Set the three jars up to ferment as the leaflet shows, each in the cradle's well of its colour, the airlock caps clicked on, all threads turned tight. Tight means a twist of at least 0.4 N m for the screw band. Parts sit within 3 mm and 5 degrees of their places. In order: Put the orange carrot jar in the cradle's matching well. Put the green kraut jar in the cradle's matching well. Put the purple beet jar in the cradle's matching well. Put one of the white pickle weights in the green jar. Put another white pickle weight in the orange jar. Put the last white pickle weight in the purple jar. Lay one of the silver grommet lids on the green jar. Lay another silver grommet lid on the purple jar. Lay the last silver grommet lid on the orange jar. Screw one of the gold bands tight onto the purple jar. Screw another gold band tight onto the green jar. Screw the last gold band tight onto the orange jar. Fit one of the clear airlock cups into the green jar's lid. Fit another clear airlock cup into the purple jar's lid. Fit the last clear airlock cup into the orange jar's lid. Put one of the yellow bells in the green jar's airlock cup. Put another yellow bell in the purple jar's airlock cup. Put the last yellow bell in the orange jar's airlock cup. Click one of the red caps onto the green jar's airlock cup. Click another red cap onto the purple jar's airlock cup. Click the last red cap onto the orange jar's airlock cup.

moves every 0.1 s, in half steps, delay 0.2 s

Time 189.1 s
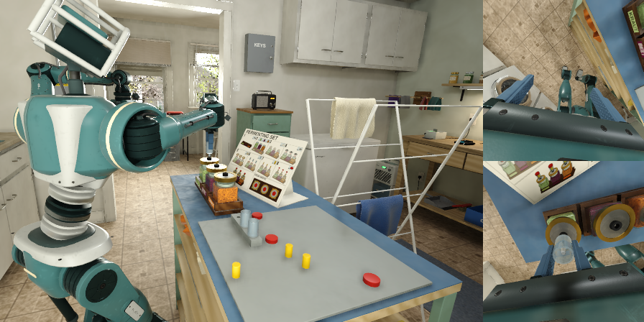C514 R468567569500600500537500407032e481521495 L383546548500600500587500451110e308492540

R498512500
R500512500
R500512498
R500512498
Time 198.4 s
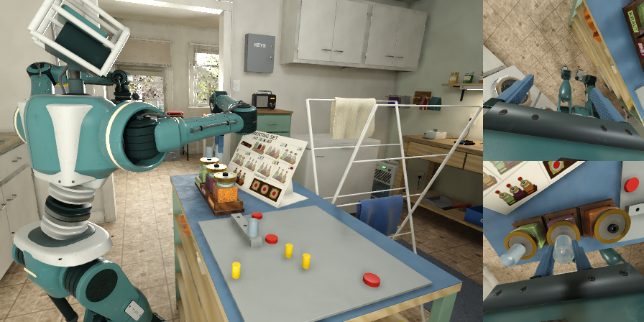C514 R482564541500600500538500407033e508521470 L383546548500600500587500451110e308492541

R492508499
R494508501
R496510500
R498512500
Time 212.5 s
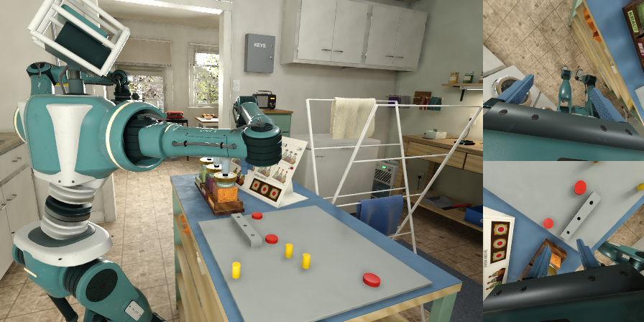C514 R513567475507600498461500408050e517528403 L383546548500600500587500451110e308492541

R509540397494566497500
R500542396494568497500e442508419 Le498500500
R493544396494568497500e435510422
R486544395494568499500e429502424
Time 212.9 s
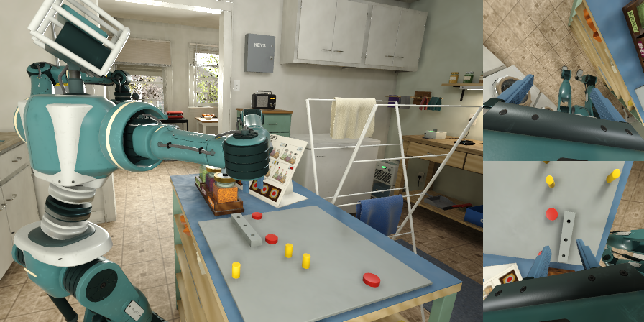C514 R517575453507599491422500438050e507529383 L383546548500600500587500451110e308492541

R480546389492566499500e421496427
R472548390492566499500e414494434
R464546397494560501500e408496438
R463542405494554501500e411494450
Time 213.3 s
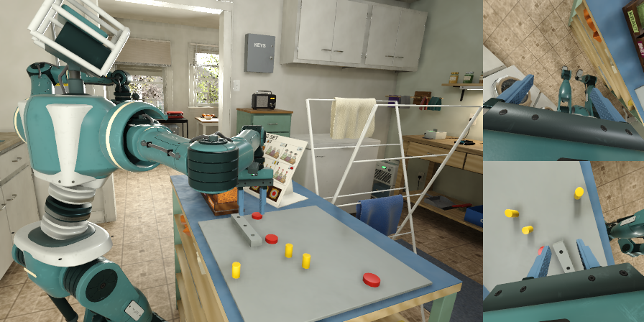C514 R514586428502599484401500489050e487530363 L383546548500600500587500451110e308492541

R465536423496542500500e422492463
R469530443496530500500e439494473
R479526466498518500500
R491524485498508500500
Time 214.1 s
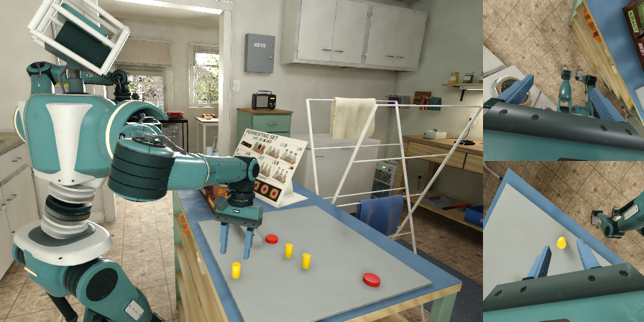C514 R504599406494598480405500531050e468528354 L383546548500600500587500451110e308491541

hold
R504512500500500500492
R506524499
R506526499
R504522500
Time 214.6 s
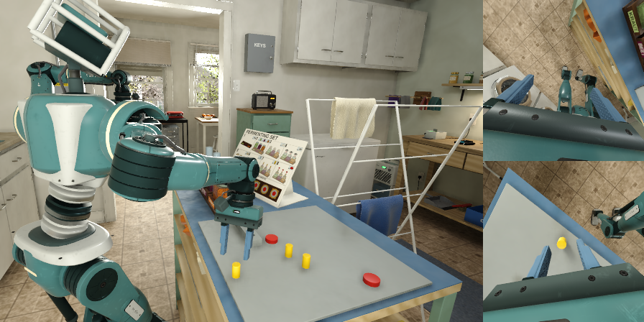C514 R505600406494598480405500531045e469528354 L383546548500600500587500451110e308491541

R502518500
R500514500
hold
hold
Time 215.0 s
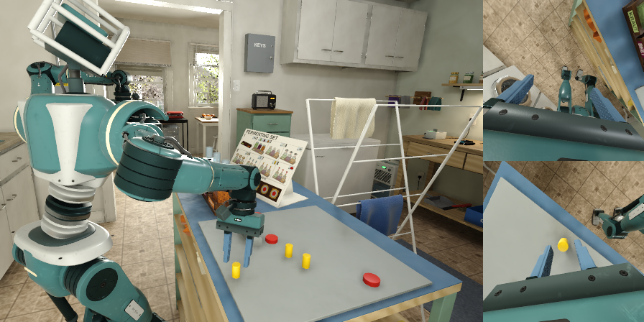C514 R505605406494598480405500531042e471529355 L383546548500600500587500451110e308491541

hold
R500500500500500500460
R500500500500500500460
R500500500500500500462
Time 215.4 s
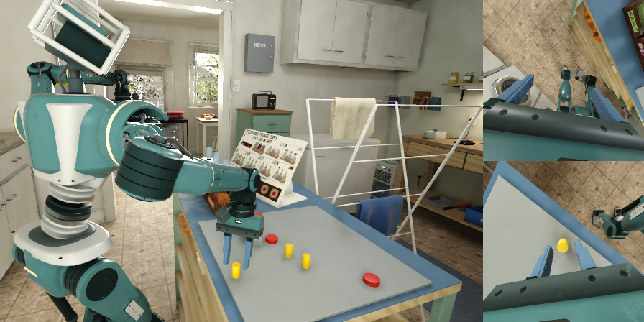C514 R505605406494598480405500531038e471529355 L383546548500600500587500451110e308491541

hold
hold
hold
R502494504
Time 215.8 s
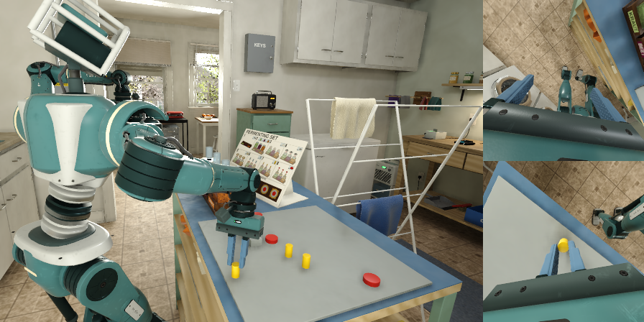C514 R505605406494598480405500531020e471529355 L383546548500600500587500451110e308491541

R507484513e511510507
R517476533500494500500
R525474556500484502500
R533472577500476502500
R537468599500470500500e596512558
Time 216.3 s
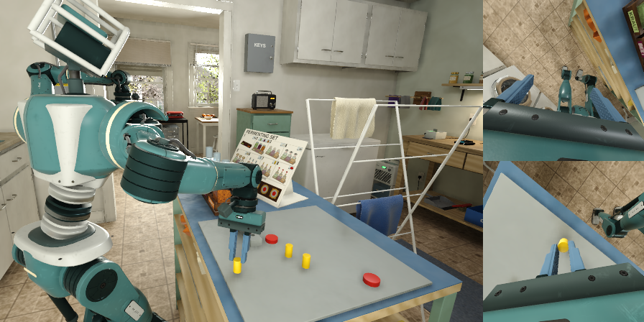C514 R507602409494598480404500529020e474530356 L383546548500600500587500451110e308492541

R536462613500462500500e603512573
R533458619500458500500e600506585
R527460624500456500500
R522458627502454500500
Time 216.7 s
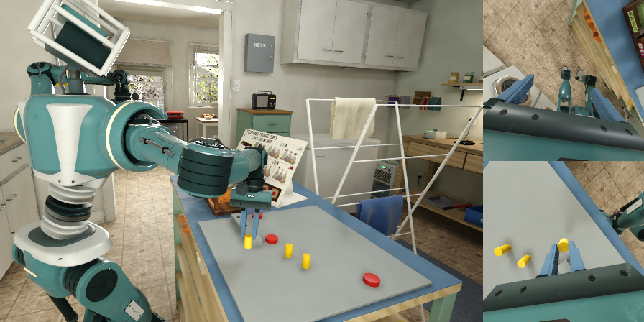C514 R514595429498598479400500508020e494531368 L383546548500600500587500451110e308492541

R514458627502452500500
R509458626502450498500
R503458626502448500500
R498458627500448500500
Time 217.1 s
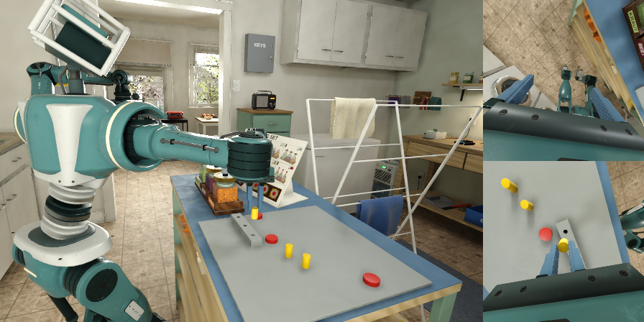C514 R518587455505598480403499474020e512531390 L383546548500600500587500451110e308491541

R492458627500448500500e527480618
R484458628502446500500e515472619
R477458627502446500500
R473458625502446498500
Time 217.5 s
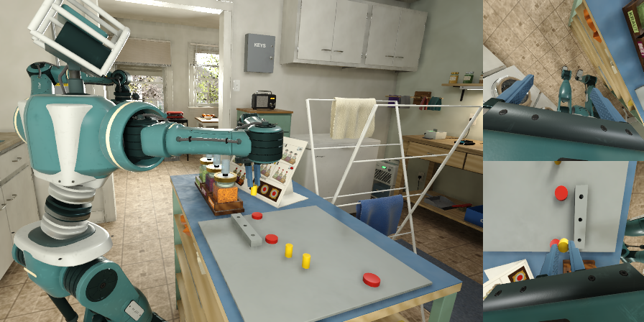C514 R517577486513598484423499436020e521526422 L383546548500600500587500451110e308491541

R467458624502446498500
R461460620502446500500
R455460619502448500500
R448462617502450500500
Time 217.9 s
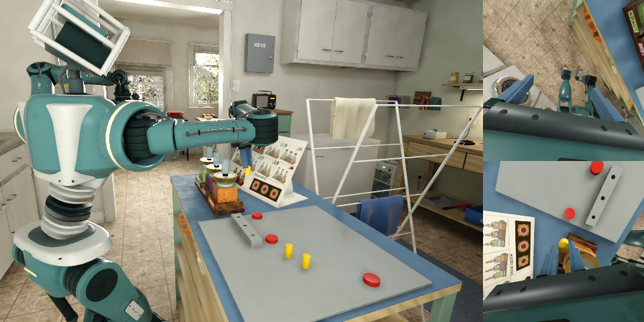C514 R511569509518598489450500413020e520522441 L383546548500600500587500451110e308491541

R442462616502450500500
R436462612502452500500
R432464609502454500500
R427466607502456500500
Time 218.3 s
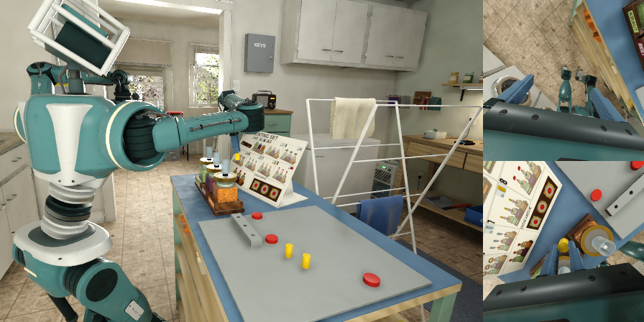C514 R500561534520598497486500401020e511518463 L383546548500600500587500451110e308491541

R425470599502458500500
R424474589502462498500
R431482575504470498500
R443490557502478500500
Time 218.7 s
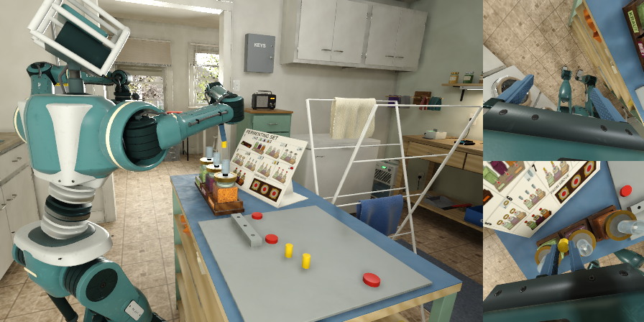C514 R484554556520598503519499402020e495514483 L383546548500600500587500451110e308491541

R461502538502486502500
R478514520502492500500
R493518509
R498510502500498500500
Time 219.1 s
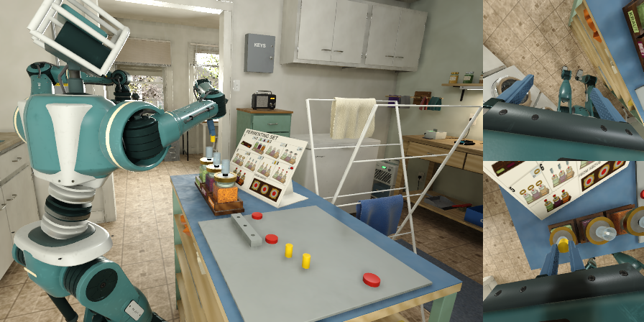C514 R471552569519598508536500407020e481513493 L383546548500600500587500451110e308491541

hold
R500500500
hold
hold
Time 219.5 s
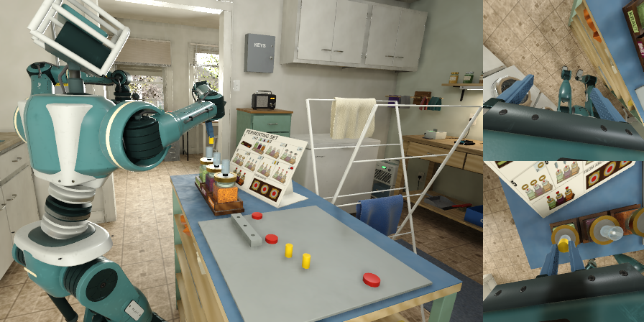C514 R470554569519598508538500407020e481513493 L383546548500600500587500451110e308491541

R494512499
R488524497
R490534497
R496536498
R500534500
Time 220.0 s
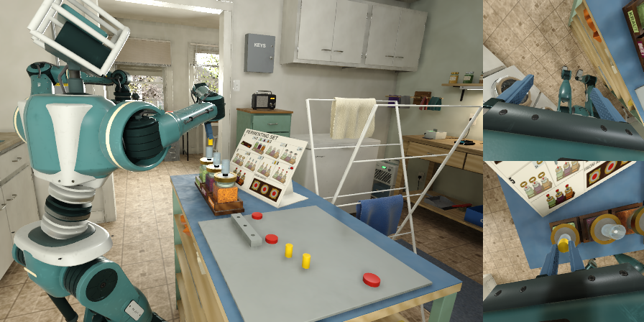C514 R469556569519598508538500407020e481514493 L383546548500600500587500451110e308491541

R500528500
R500522500
R500514500
R500506500
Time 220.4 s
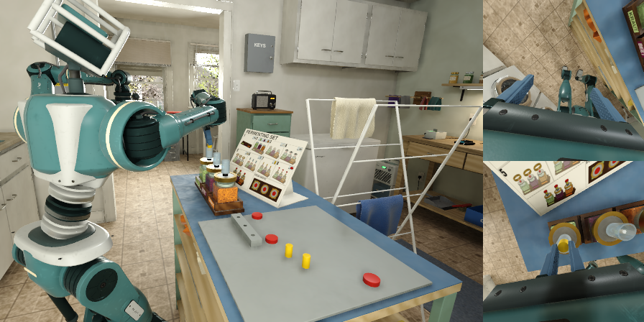C514 R468563569519598508538500407020e483518493 L383546548500600500587500451110e308491541

R500502500
hold
hold
R500500500500500500522
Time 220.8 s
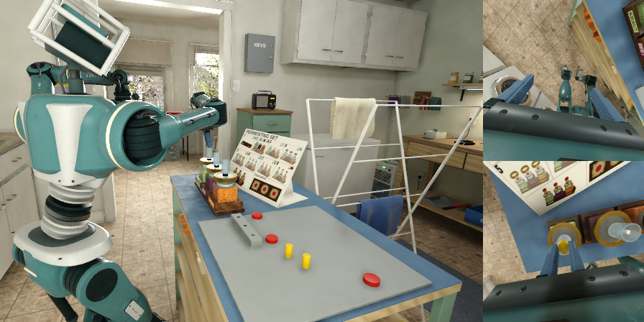C514 R468565569519598508538500407020e483519493 L383546548500600500587500451110e308491541

R500498500
hold
hold
hold
hold
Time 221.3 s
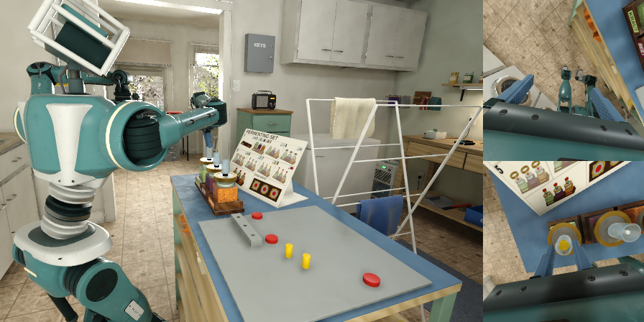C514 R468565569519598508538500407042e483519493 L383546548500600500587500451110e308491541

hold
hold
R504488496
R511470489
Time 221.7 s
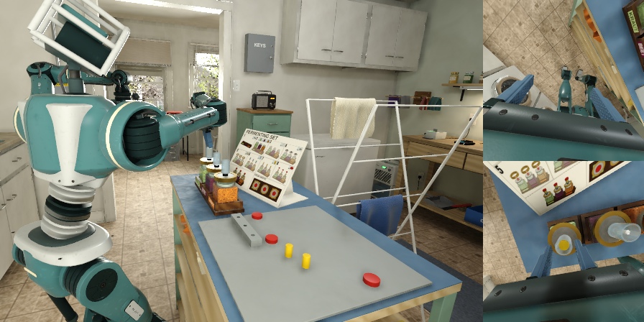C514 R468565569519598508538500407042e483519493 L383546548500600500587500451110e308491541

R528464473500502502500
R548474449498502502500
R570490427498504502500
R580504410498504504500
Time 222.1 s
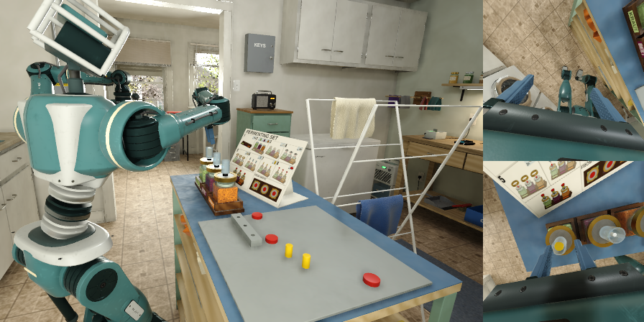C514 R474559563519598508537500407042e490516488 L383546548500600500587500451110e308491541

R583516398497504506500
R581522392497504506500e581512396
R578526390496504504500
R576530389496504504500
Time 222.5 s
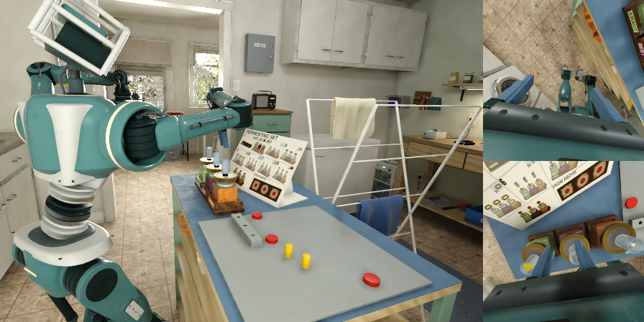C514 R491561543516599507534501406042e508518469 L383546548500600500587500451110e308492541

R572534389497504506500
R568536387497504506500
R566536386497504506500
R564536384499506506500
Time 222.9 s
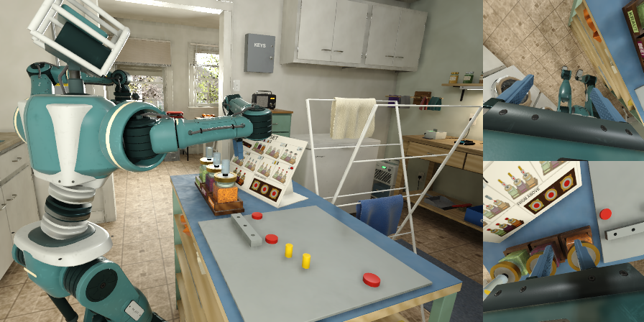C514 R507567520512599505531501405042e519523444 L383546548500600500587500451110e308492541

R560536382499506506500
R558536382497504506500
R553538381497504506500
R551540381498506504500
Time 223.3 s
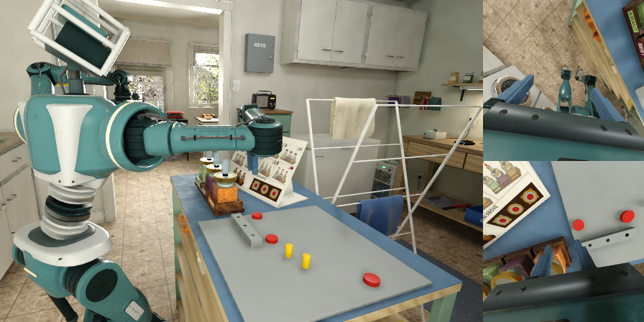C514 R519574498509600504528501404042e521527424 L383546548500600500587500451110e308492541

R547540379498506504500
R545540377499504506500
R541540376499504506500
R539540376496504504500
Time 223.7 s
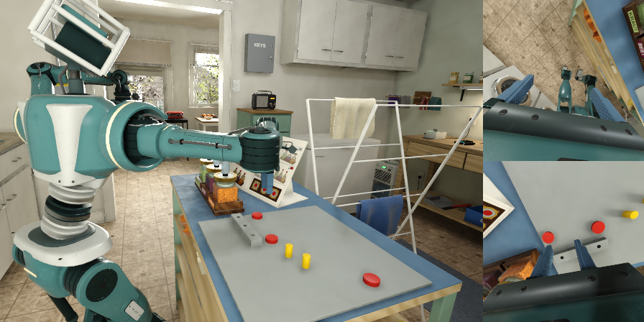C514 R531584470504600502525501403042e514530394 L383546548500600500587500451110e308492541

R533540378496504504500e447506423 Le500500500
R530538385
R523534398500504502500
R516530414
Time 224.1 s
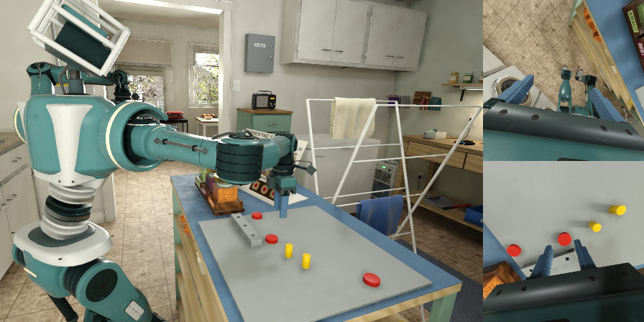C514 R538591447501600501522500402042e505530380 L383546548500600500587500451110e308492541

R511526441498502502500
R505526467
R503520486
R501510494
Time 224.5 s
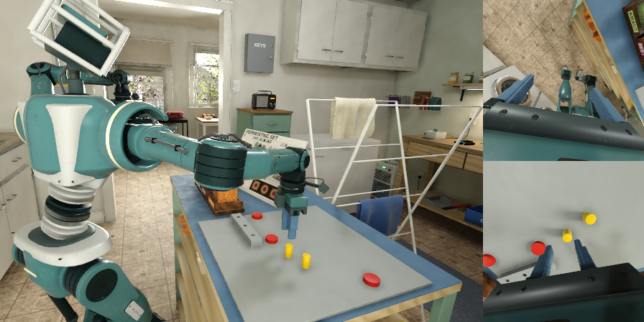C514 R542598431500600500521500402042e497530371 L383546548500600500587500451110e308492541

hold
hold
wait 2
R502512500
R502524500
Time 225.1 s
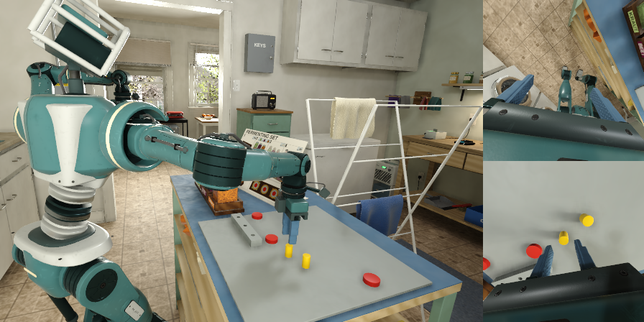C514 R542599430500600500521500402042e497530370 L383546548500600500587500451110e308492541

R502526498
R502522498
R502518500
R500514500
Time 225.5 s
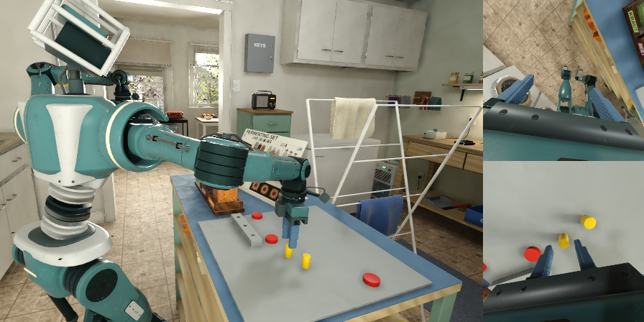C514 R542604430500600500521500402042e497530371 L383546548500600500587500451110e308492541

hold
R500502500
hold
hold
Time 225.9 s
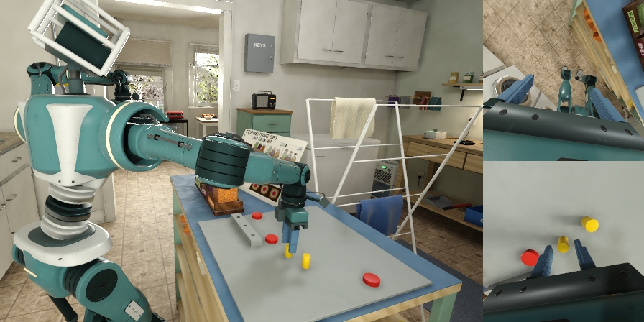C514 R542606430500600500521500402042e498530372 L383546548500600500587500451110e308492541

R500500500500500500460
R500500500500500500460
R500500500500500500462
hold
hold
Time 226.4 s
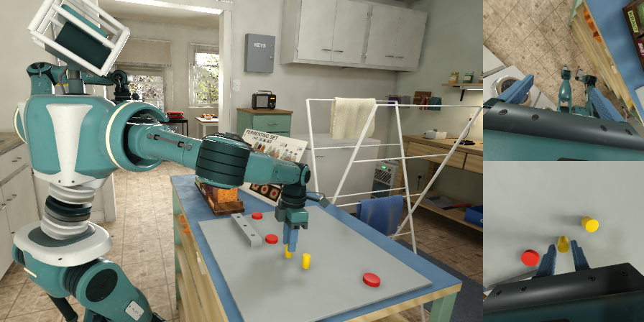C514 R542606430500600500521500402025e498530372 L383546548500600500587500451110e308492541

hold
R500488502
R499466506e495504494
R496446520e500508498
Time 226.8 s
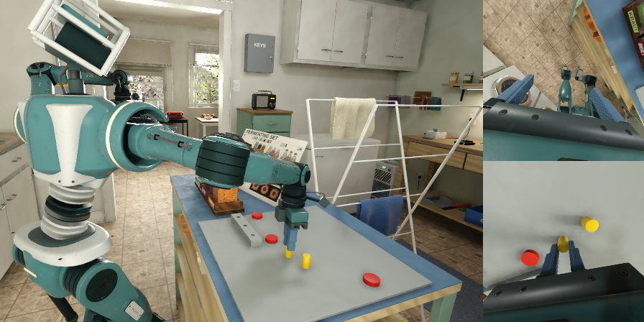C514 R542605430500600500521500402020e498529372 L383546548500600500587500451110e308492541

R492434543500498500500
R486430570500496500500
R480432590500496502500
R473436603500496502500
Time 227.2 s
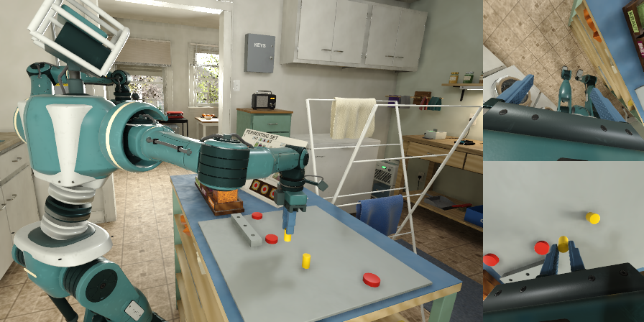C514 R541592438500600500522500402020e500530374 L383546548500600500587500451110e308492541

R468440609500496500500
R464446612500494500500
R460452612500494500500
R456456610500494500500
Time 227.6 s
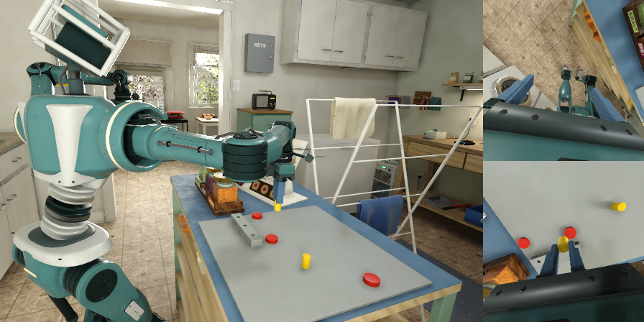C514 R535580458500600500524500403020e508530384 L383546548500600500587500451110e308492541

R452458611e535488597
R448458611502496500500e529478602
R446460609500494500500e524478604
R444462608500494500500
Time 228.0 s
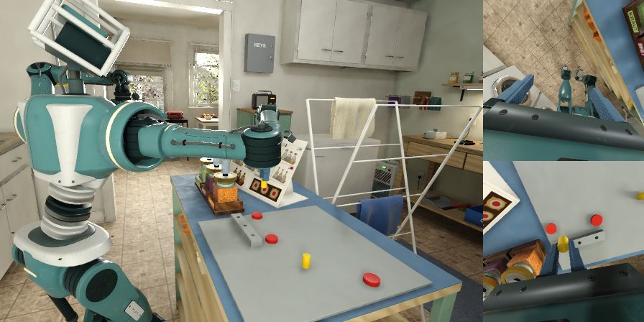C514 R525571481500600500528500404020e517529403 L383546548500600500587500451110e308492541

R439464606500494502500
R435466606
R433466605502496500500
R429466601502494500500e480474606
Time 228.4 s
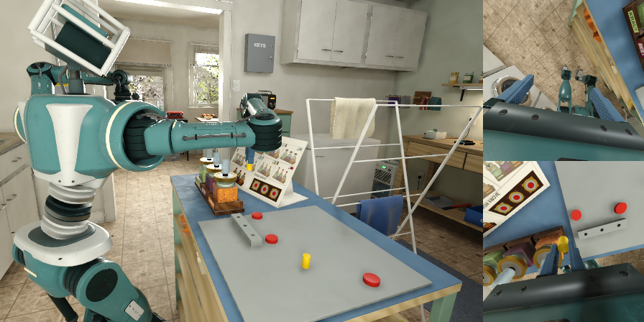C514 R510562507500600500532500405020e521523433 L383546548500600500587500451110e308491541

R427468599502494500500e470472607
R426472595e463474600
R430474587502496500500
R436478570
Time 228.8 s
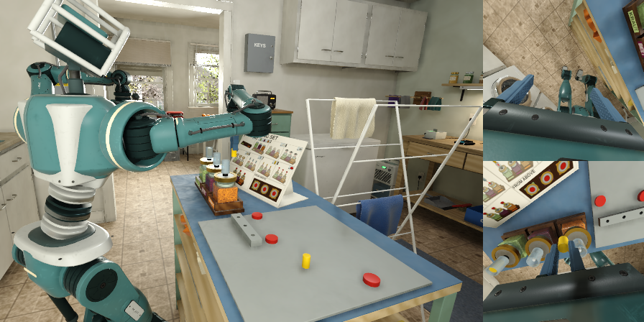C514 R494555527500600500535500406020e515518456 L383546548500600500587500451110e308492541

R447484555500498500500
R461496538500498500500
R478508522
R491514509
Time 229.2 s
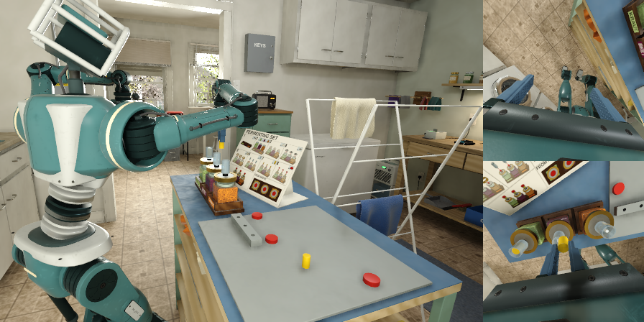C514 R483552539500600500537500407020e508515468 L383546548500600500587500451110e308492541

hold
hold
hold
hold
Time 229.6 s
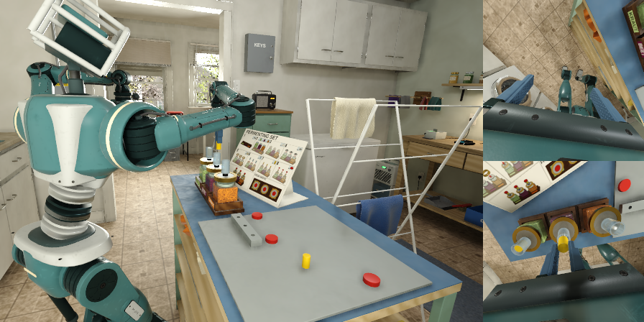C514 R481554541500600500537500407020e506516471 L383546548500600500587500451110e308492541

hold
R496512498
R490524497
R492534499
R496536500
R498532500
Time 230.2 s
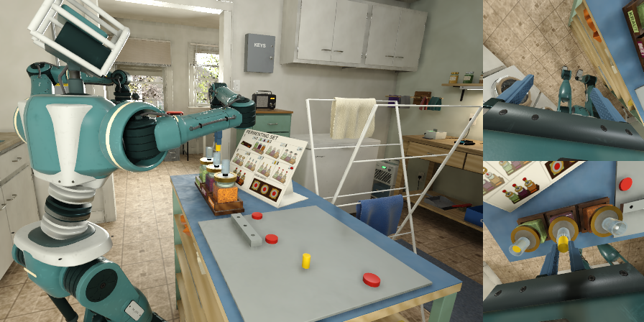C514 R480557540500600500537500407020e507518471 L383546548500600500587500451110e308492541

R498528498
R500520500
R502514500
R500508500
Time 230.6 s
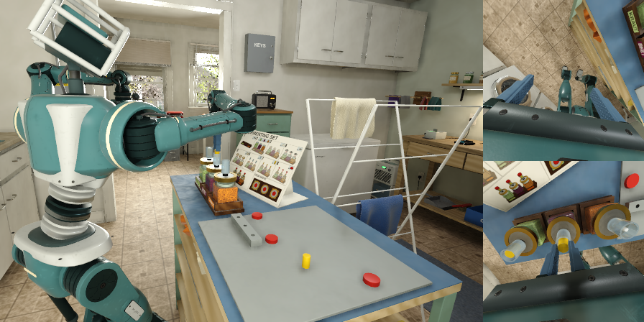C514 R480563540499600500537500407020e507520470 L383546548500600500587500451110e308492541

hold
hold
R500500500
R500500500500500498522
hold
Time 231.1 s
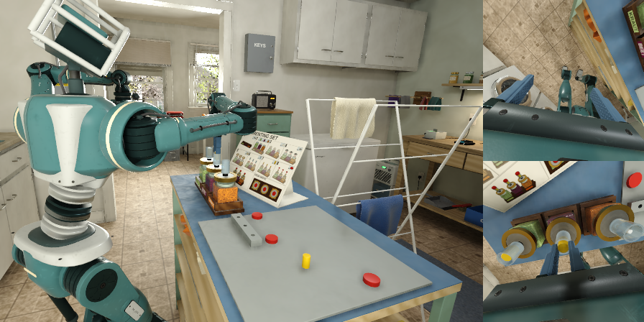C514 R480565540499600500537500407020e508521470 L383546548500600500587500451110e308492541

R500498500500500500500
hold
hold
hold
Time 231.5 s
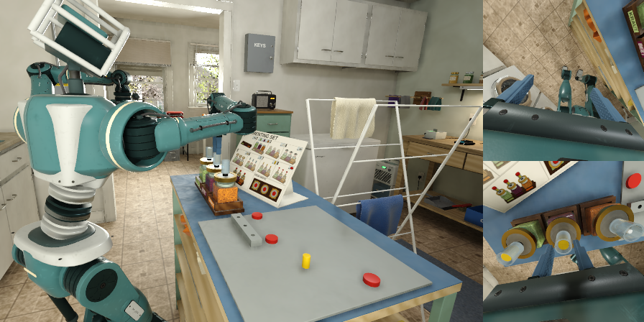C514 R480565540500600500537500407042e508521470 L383546548500600500587500451110e308492541

R500496500
R507480493
R517464484
R539466462500504500500
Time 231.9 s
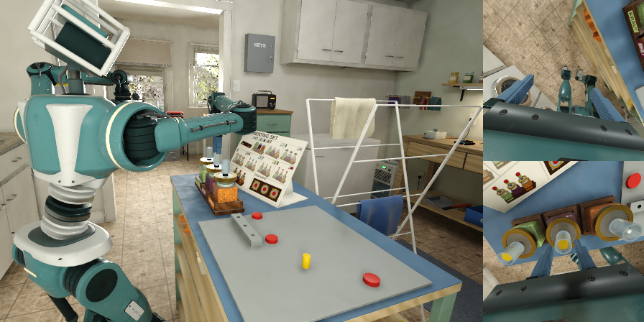C514 R480563540500600500537500407042e508520470 L383546548500600500587500451110e308492541

R559480440500506500500
R577500421500506500500
R584512408500506502500
R585522400500508502500e538514386
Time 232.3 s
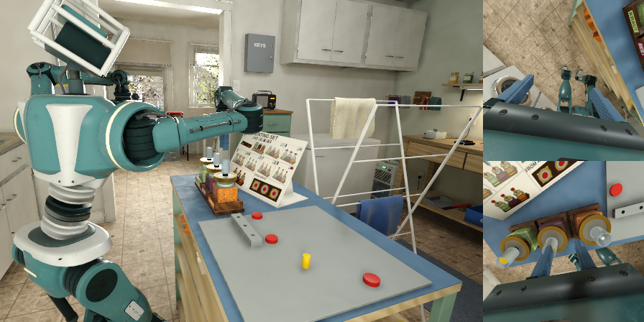C514 R490559531500600500535500406042e512519462 L383546548500600500587500451110e308492541

R583528396500510500500
R579530394498510500500
R575534393498510500500
R572536391498510500500
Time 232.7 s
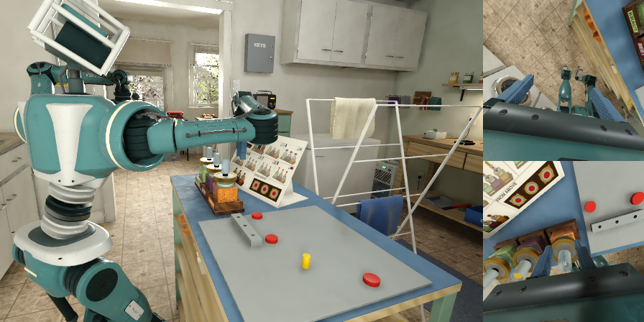C514 R510564507500600501528501404042e521524432 L383546548500600500587500451110e308491541

R568538389500510500500
R566540388500510500500
R564540386498510498500
R560540386498510500500
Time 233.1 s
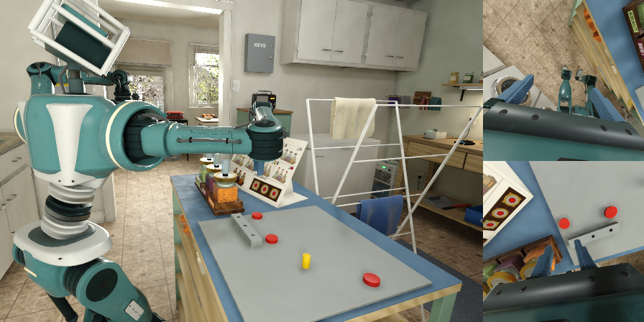C514 R525572484500600501521501402042e519528408 L383546548500600500587500451110e308491541

R556542384500510500500
R554544383500510500500
R549542381500510500500e455506422
R547542379500510500500e451508428 Le500504500
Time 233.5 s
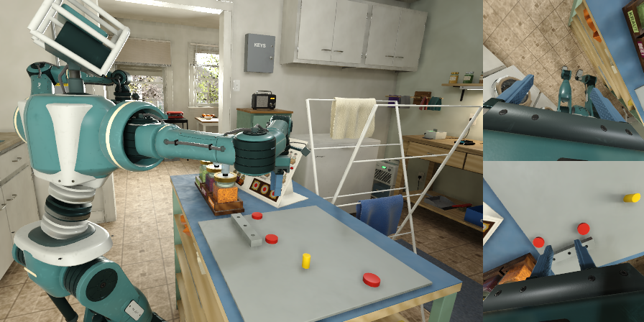C514 R538581459499600501514501401042e511530388 L383546548500600500587500451110e308491541

R541544380500510498500e452504436
R538542384500508498500e457498446
R530540393498508500500e462498457
R524534409498506500500e469500469
